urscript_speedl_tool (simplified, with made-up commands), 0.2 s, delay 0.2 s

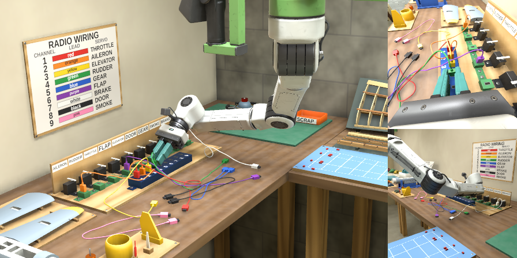R -146 691 1827, -52 57 -64, -82 -11 56, 17. Base. Camera 756, -1 31 95, 100 3 0

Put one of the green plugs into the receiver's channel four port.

speedl(in_tool([-0.012, 0.014, 0.008, 0.15, 0.01, 0.22]), a=5)
rq_move(255)
set_base([0.000, 0.000, 0.00])
